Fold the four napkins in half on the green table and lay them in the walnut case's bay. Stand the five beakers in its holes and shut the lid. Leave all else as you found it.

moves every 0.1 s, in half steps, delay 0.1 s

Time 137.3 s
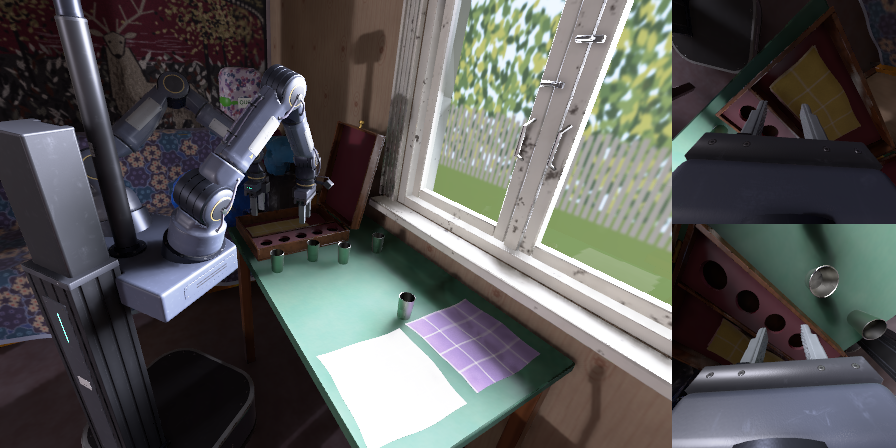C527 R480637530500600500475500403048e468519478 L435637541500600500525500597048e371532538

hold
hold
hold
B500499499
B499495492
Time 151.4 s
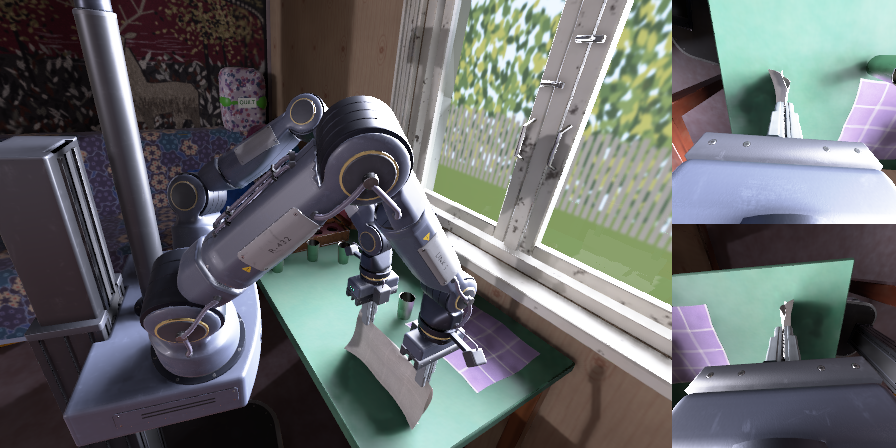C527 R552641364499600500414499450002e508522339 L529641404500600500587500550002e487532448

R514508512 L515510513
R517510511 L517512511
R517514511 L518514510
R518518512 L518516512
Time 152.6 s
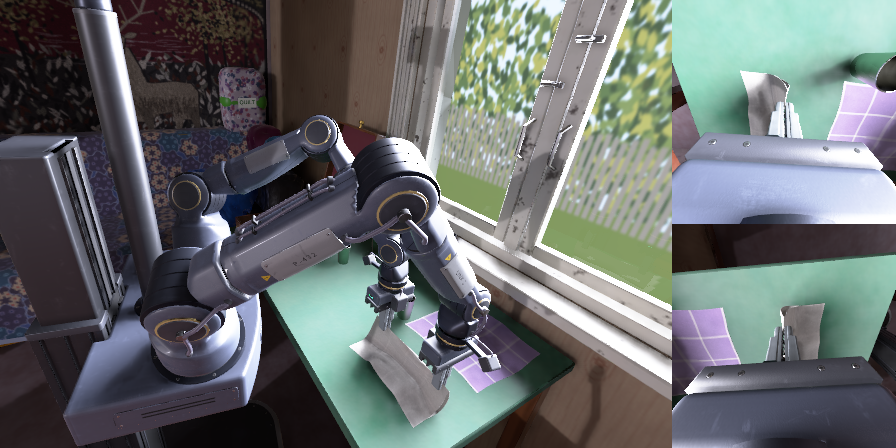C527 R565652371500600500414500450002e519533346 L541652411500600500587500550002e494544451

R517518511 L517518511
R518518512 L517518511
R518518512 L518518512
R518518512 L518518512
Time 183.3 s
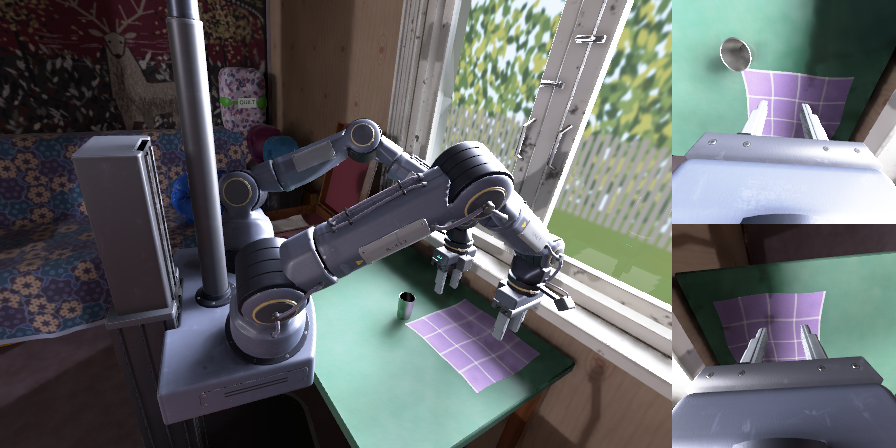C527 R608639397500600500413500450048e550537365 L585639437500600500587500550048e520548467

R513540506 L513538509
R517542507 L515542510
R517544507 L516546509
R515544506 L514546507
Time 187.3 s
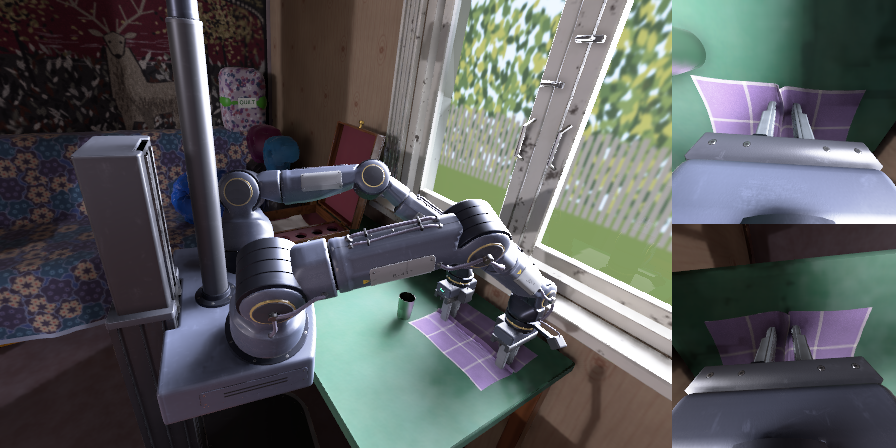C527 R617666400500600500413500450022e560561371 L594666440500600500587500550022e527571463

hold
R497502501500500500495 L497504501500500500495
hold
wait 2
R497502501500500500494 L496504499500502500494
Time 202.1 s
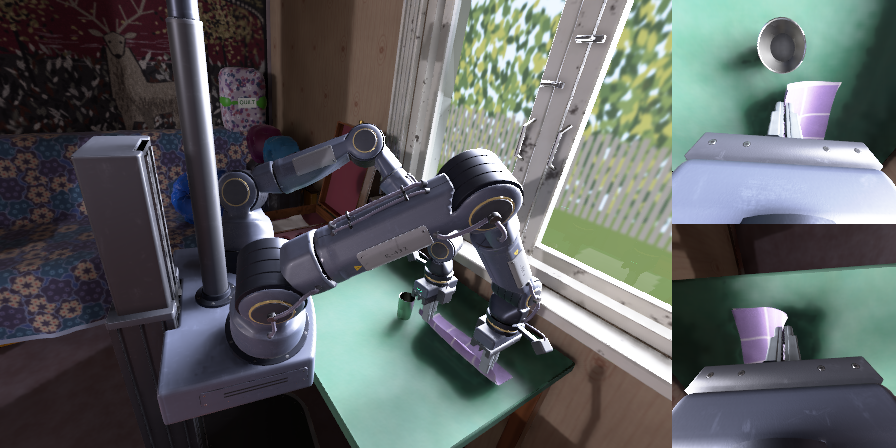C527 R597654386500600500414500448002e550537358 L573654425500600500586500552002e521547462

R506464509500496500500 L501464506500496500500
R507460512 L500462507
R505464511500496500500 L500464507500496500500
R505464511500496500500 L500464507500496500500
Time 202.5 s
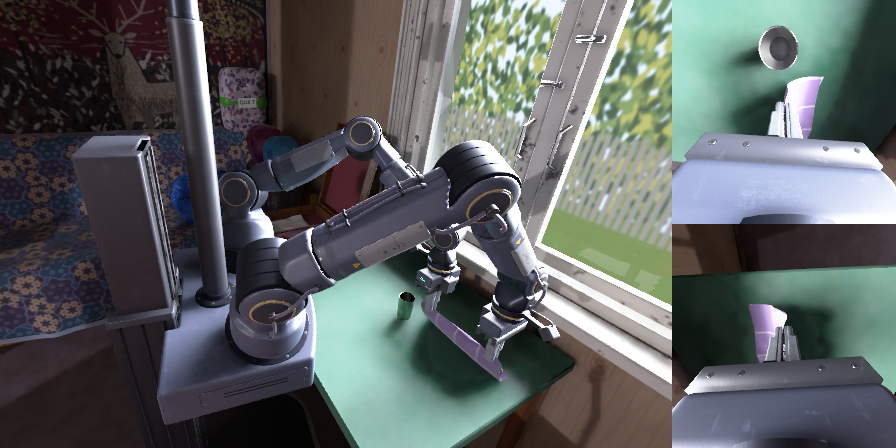C527 R598646387500600500416500446002e548534358 L573646427500600500584500554002e519543463

R505466511500494500500 L498466506500494500500
R507466512500494500500 L497466508500494500500
R505468513500492500500 L495470507500494500500
R504468515500492500500 L494470505500492500500
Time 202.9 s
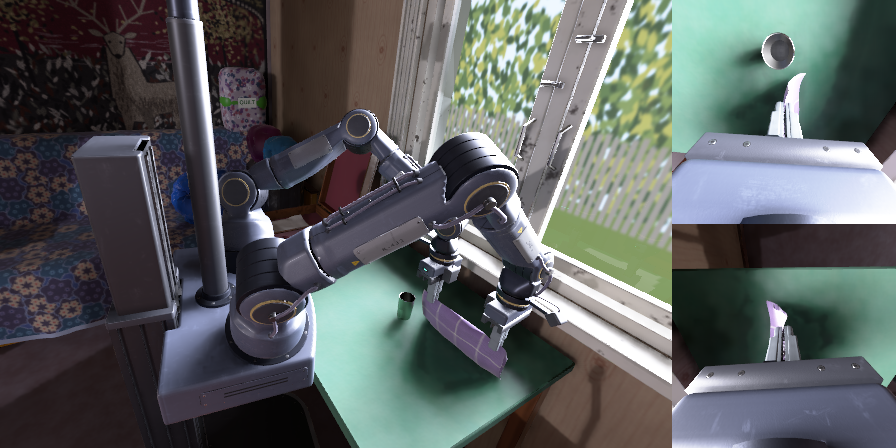C527 R600640389500600500418500443002e547532358 L573640428500600500582500557002e517540464

R505470518500488500500 L489470505500488500500
R508470520500486500500 L487470508500484500500
R507470524500484500500 L485470507500482500500
R508468527500480500500 L484468506500480500500
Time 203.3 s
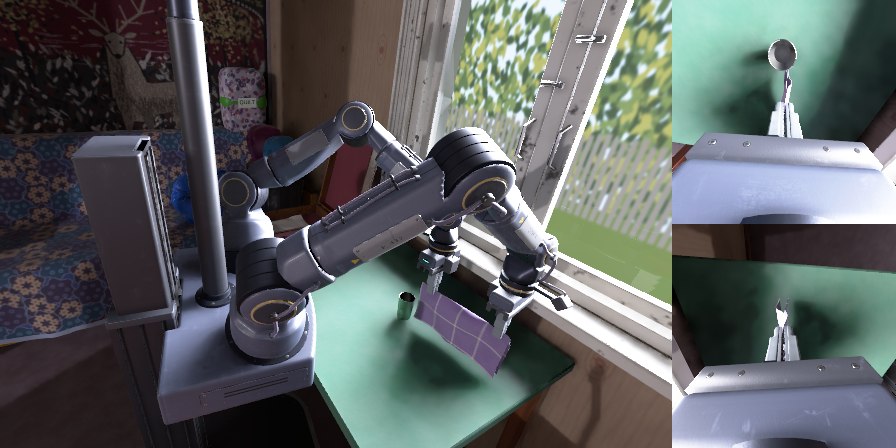C527 R601634393500600500422500437002e546531359 L572634429500600500578500563002e514536464

R507468529500478500500 L481468506500480500500
R506470531500478500500 L481470506500478500500
R506470531498478499500 L482472505500476500500
R507472532498476499500 L483470503500476500500
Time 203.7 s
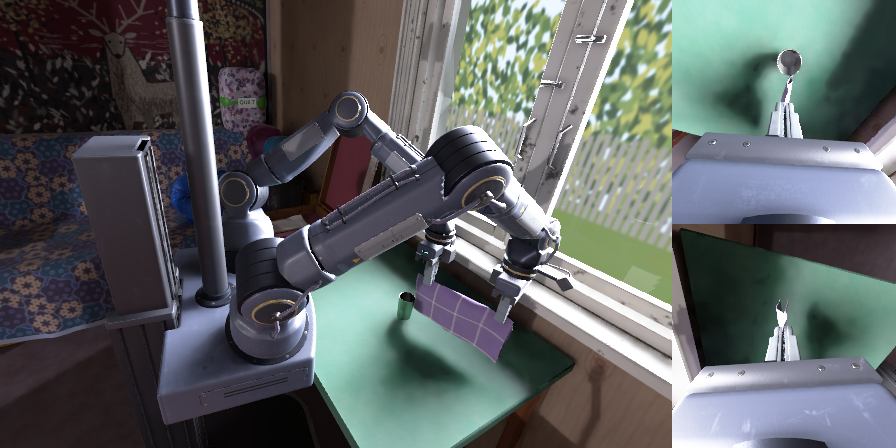C527 R603628399499600500433500426002e546531361 L569628430500600500568500574002e510531465

R506472533501476498500 L482472502500476500500e484482509
R503474534501478498500 L482474502500478500500
R502474533500478500500 L483476503500478500500
R502476533500478500500 L484476501500478500500
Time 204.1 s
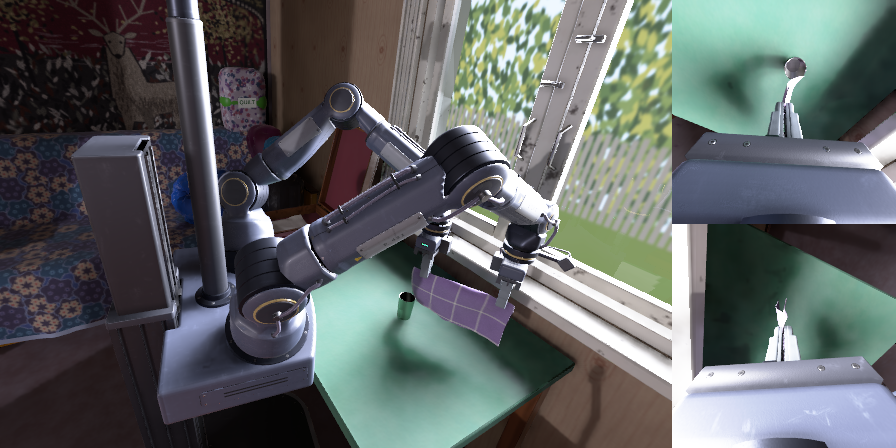C527 R605622406500600500447500415002e546532364 L565622430500600500553500585002e506525466

R502480528500480500500 L486480500500480500500
R500482524500482500500 L487482501500482500500
R500484522500486500500 L490484500500484500500
R499486519500488500500 L492486502500488500500
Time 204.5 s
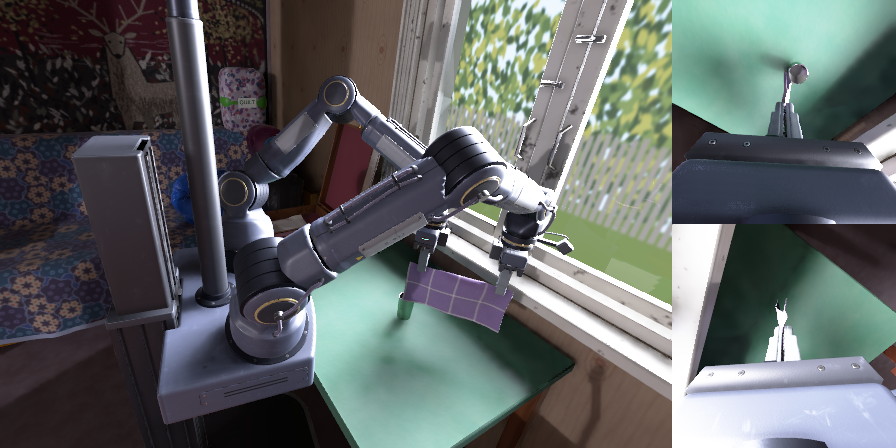C527 R605619411500600500459500409002e547532366 L563619430500600500541500591002e503523466

R499490512500492500500 L493490500500492500500
R499494509500494500500 L494494501500494500500
hold
hold
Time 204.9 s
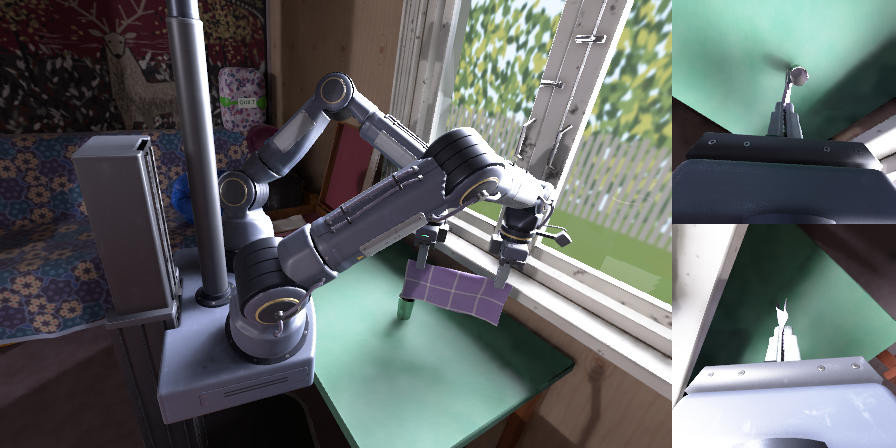C527 R606617414500600500465500406002e547533368 L562617430500600500535500594002e502521465

L498498499
hold
hold
hold
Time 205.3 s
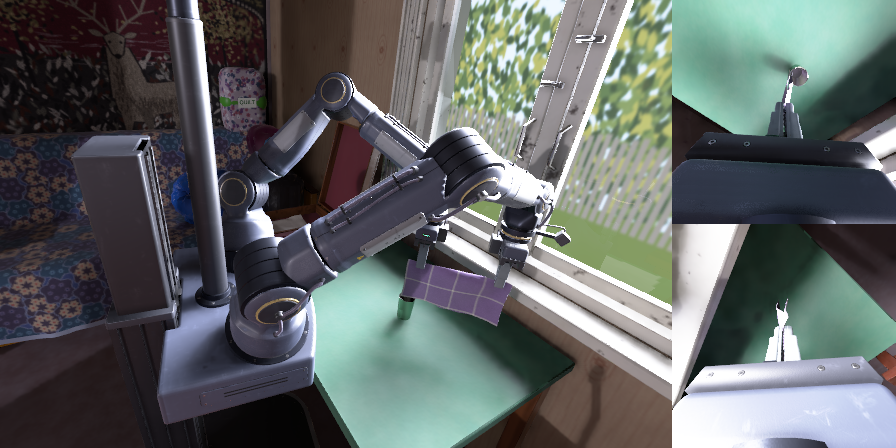C527 R606617414500600500465500406002e547533368 L562617430500600500535500594002e502521465

hold
hold
hold
hold
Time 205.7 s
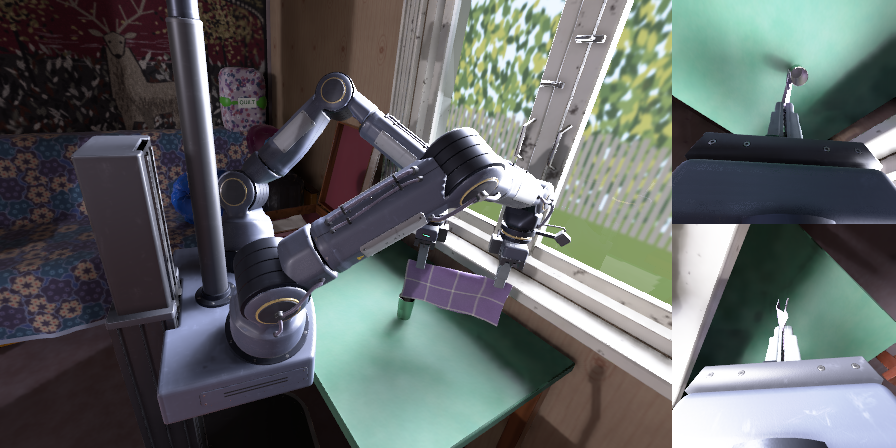C527 R606617414500600500465500406002e547533368 L562617430500600500535500594002e502521465

hold
B497500500
B486500501
B470500501
L491496499 B455499502
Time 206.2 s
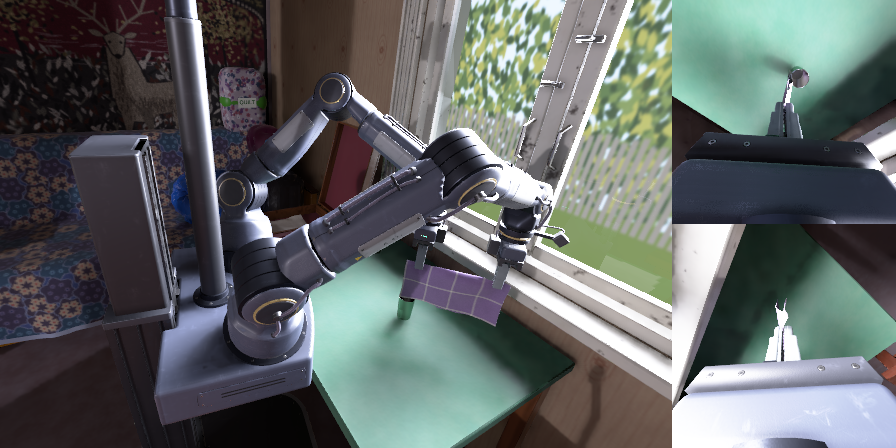C527 R603617413499600500465499406002e545533367 L560617430499600500535500594002e500521465

B449499502
B451499502
B461500501
B478500501
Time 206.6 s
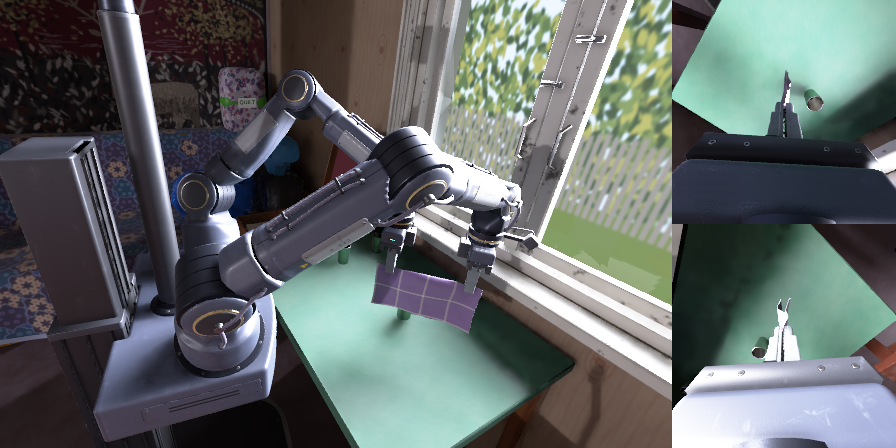C527 R583616406500600500466500406002e527533361 L539616422500600500534500594002e481521458

B492503504
B497511516
B495524533
B491536549
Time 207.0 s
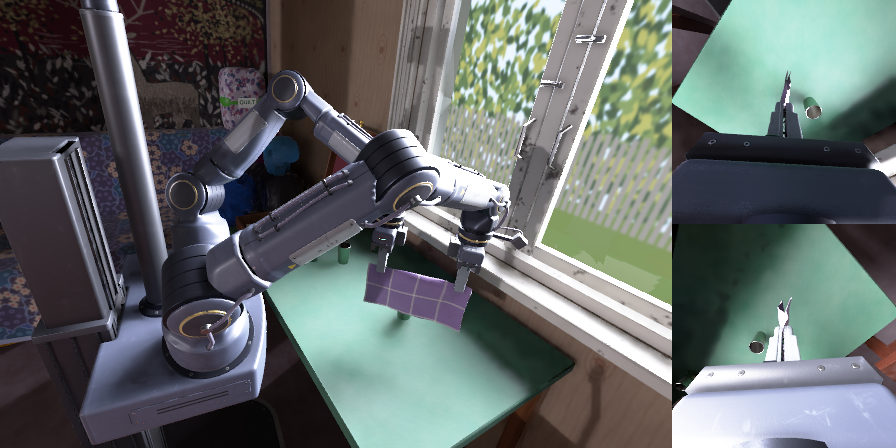C527 R579617412499600500468500405002e522533362 L535617427499600501531500595002e475522458

B488545561
B486549569
B485551572
B486548567
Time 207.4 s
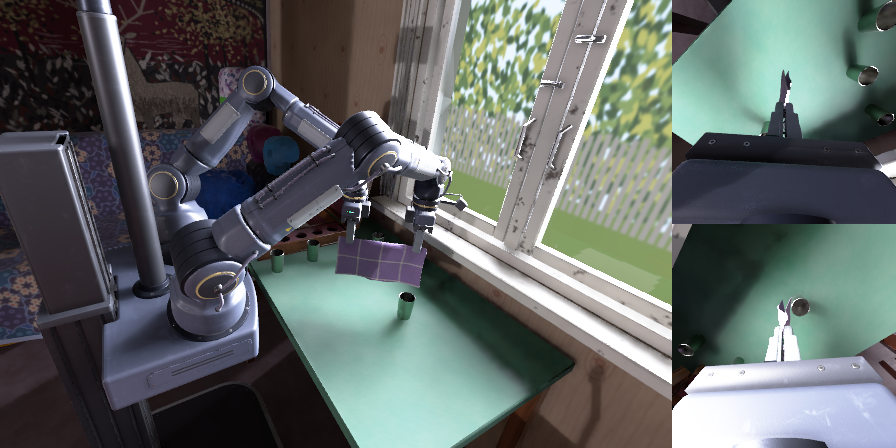C527 R557617462500600500488500401002e512533402 L511617467500600500511500599002e444521486

B488544561
B491535549
B494524534
B498510516
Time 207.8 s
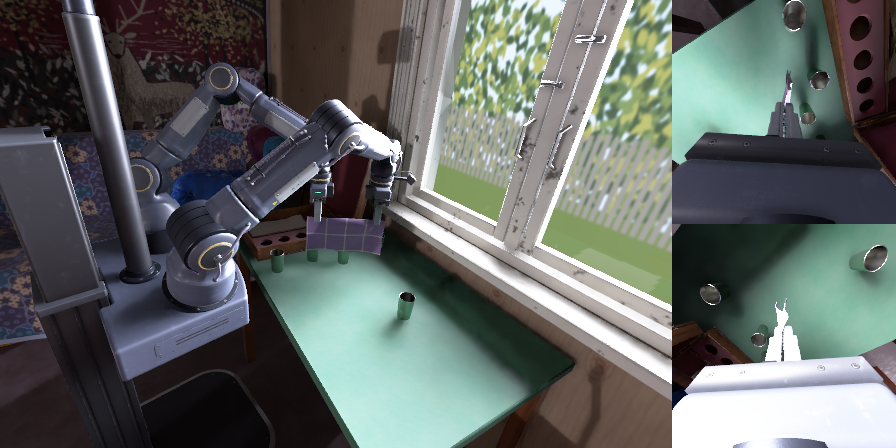C527 R538617491500600499502499400002e502533424 L491617490500600500498500600002e425521499

B500506511
B502511520
B503521536
B504529552
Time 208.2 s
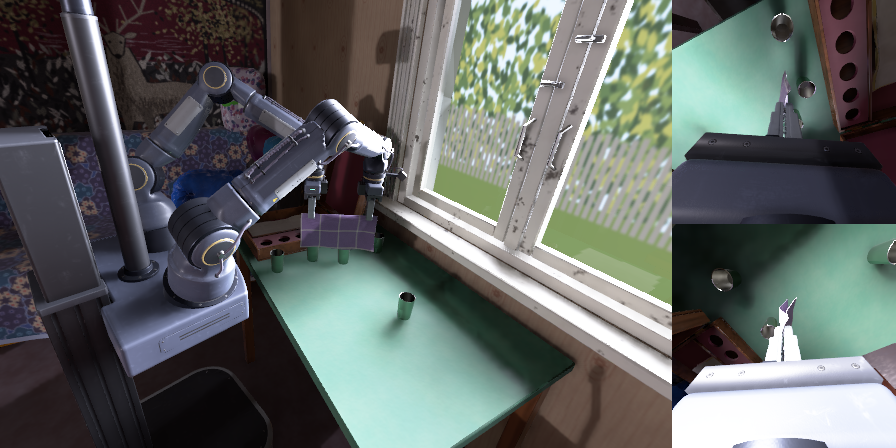C527 R533617500499600500507500400002e499533433 L486617497499600501493499600002e418521503

B505535563
B505540570
B505541573
B505542574
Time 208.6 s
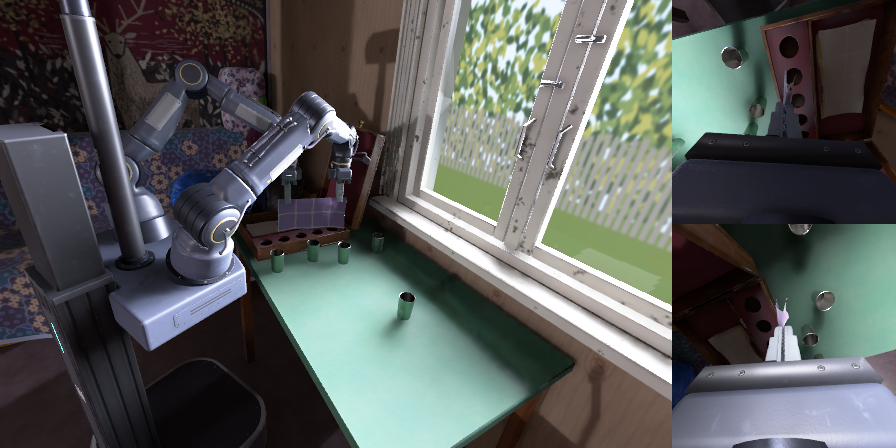C527 R506617537500600500525500403002e487533461 L461617525500600500474500597002e395521518

B505538569
B504534560
B503527548
B502518533
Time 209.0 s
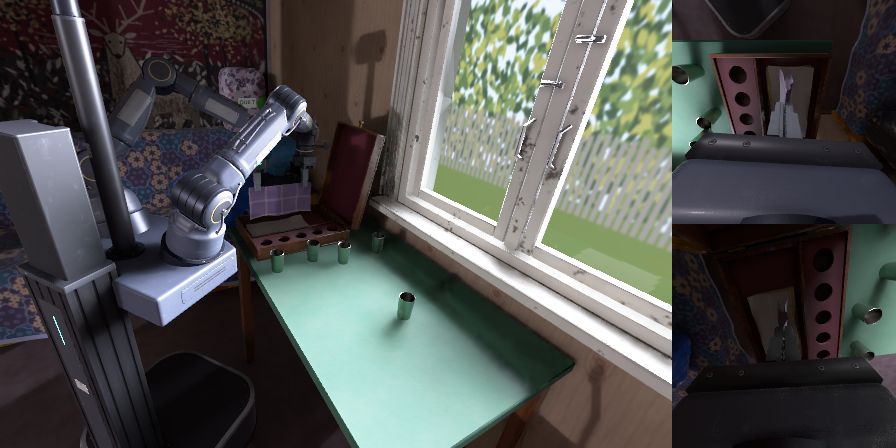C527 R472617569500600499543500410002e468533492 L430617549500600500456500590002e367521529

B502509517
hold
hold
hold
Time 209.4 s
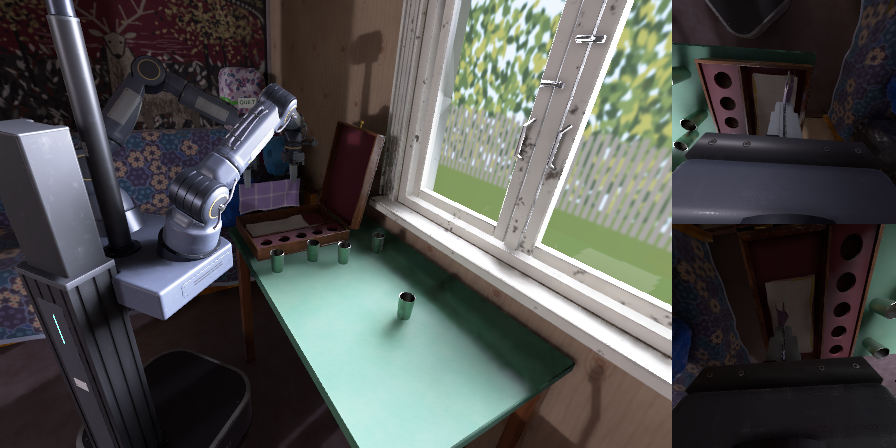C527 R464617575500600500547500412002e460533501 L423617553500600500453500588002e357521531

hold
hold
hold
hold
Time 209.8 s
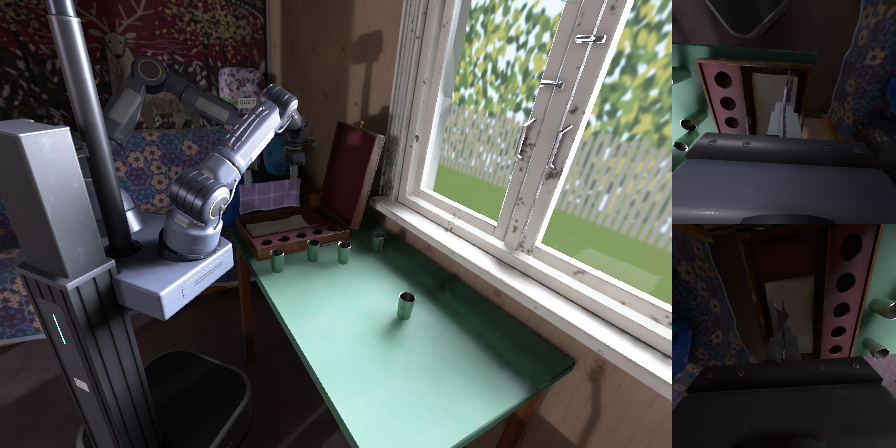C527 R464617575500600500547500412002e461533501 L423617553500600500453500588002e357521531

hold
hold
hold
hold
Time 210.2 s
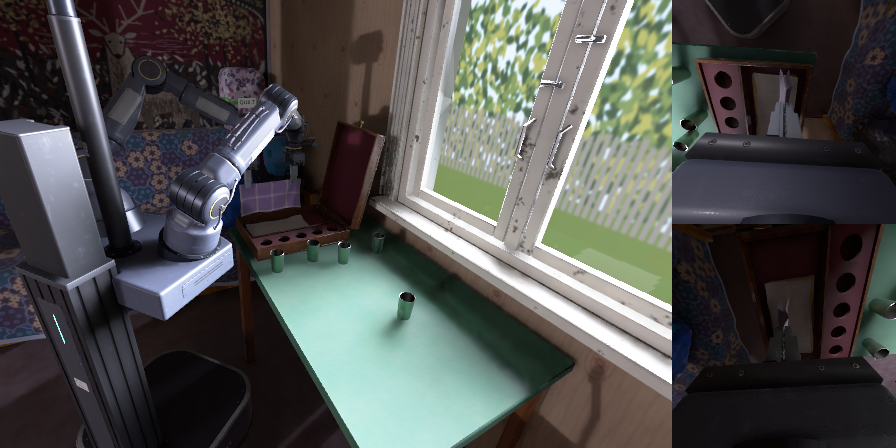C527 R464617575500600500547500412002e460533501 L423617553500600500453500588002e357521531

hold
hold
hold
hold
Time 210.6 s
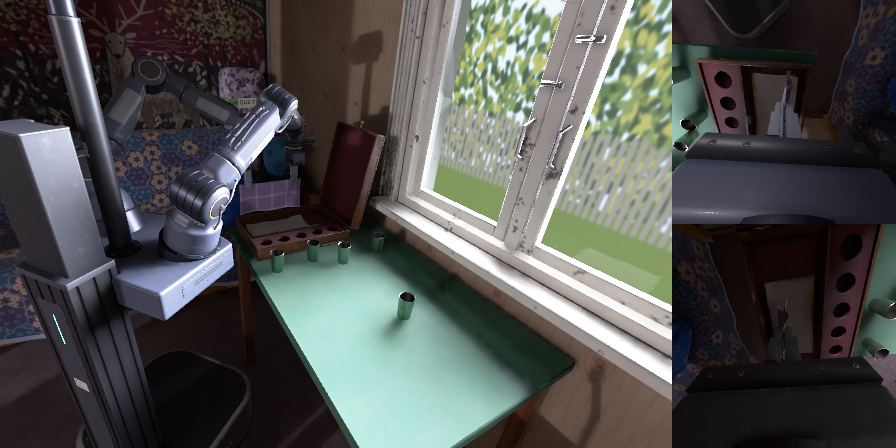C527 R464617575500600500547500412002e460533501 L423617553500600500453500588002e357521531

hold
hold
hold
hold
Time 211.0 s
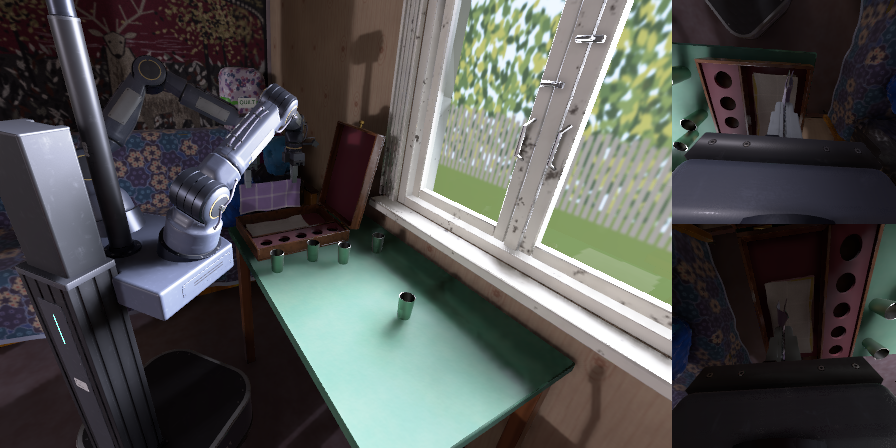C527 R464617575500600500547500412002e460533501 L423617553500600500453500588002e357521531

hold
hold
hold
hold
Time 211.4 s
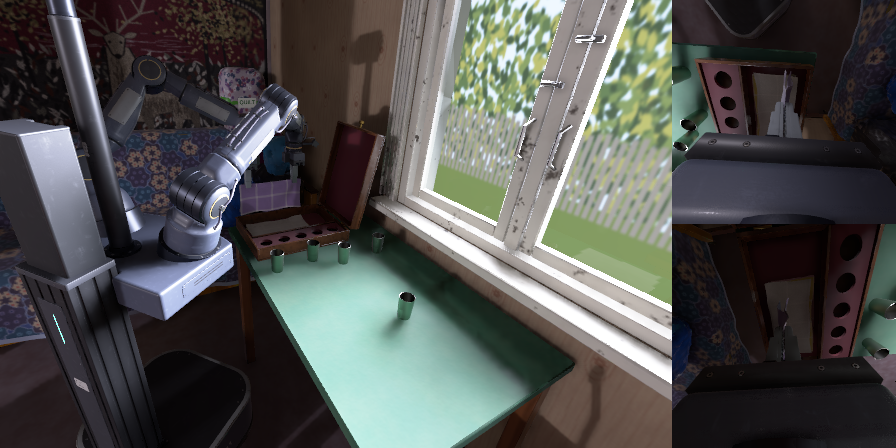C527 R464617575500600500547500412002e460533501 L423617553500600500453500588002e357521531

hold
R498500503 L498502503
R499504509 L499504509
R498510518 L499510516500498500500
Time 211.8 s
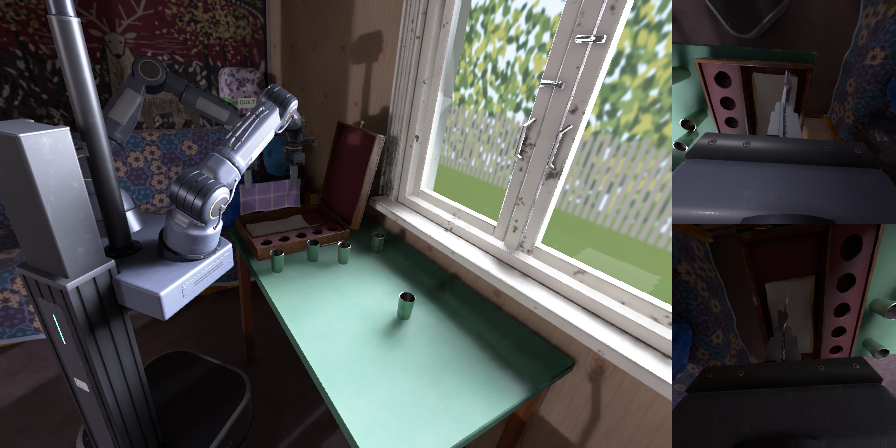C527 R464617576500600500547500412002e460533501 L423617554500600500453500588002e357521531

R499514523500498500500 L500514522
R498518528 L499518526
R499520530500498500500 L500520529501498498500
R499522530501498498500 L498522528
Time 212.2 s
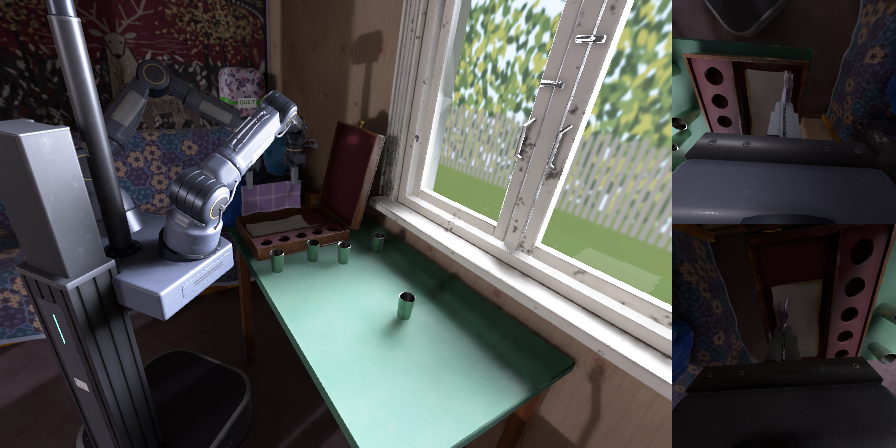C527 R464620581500600500548500412002e460538505 L424620558500600500452500588002e359524534

R499520526501498498500 L499522526500498500500
R498520521 L499522519500498500500
R500522514 L501522513
R500520507 L503518507
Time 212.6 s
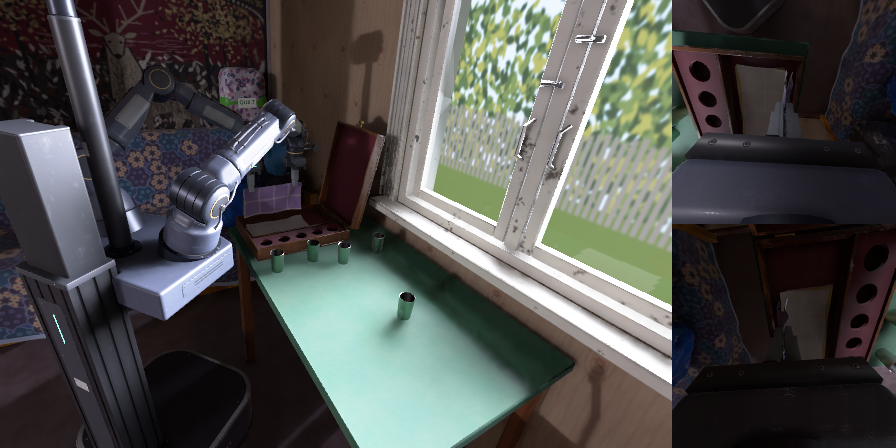C527 R464625586500600500549500413002e458544510 L424625563500600500451500587002e360528537

R502518501 L502518501
R501518498 L501518498
R501520498 L501520498
R500518500 L500520500
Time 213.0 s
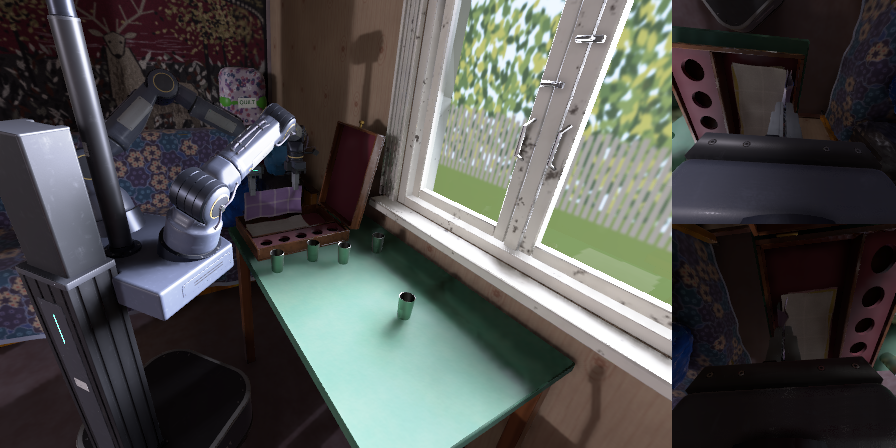C527 R465630587500600500549500413002e458548512 L425630564500600500451500587002e362531538

R500518500 L498520499
R500518500 L498518499
R499518497 L498516499
R501514496 L499514497
